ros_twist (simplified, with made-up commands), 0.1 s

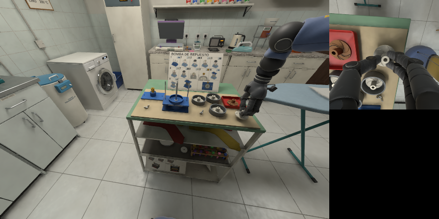R 663 -390 66, 0 0 -100, -100 4 0, 10, tips 0 -18 176, 15 15 178, -15 15 178. Base. Camera 140 2 465, 77 9 -63, 11 -99 -1

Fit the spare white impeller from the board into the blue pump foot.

twist: {linear: {x: 0.025, y: 0.138, z: 0.138}, angular: {x: 0.00, y: 0.00, z: 0.00}}
gripper: {position: 0.000}
thumb: {thumb_x: 0.000, thumb_y: 0.000, thumb_z: 0.000}
index: {index_x: 0.000, index_y: 0.000, index_z: 0.000}
middle: {middle_x: 0.000, middle_y: 0.000, middle_z: 0.000}
cmd_vel: {linear: {x: 0.000, y: 0.000}, angular: {z: 0.00}}
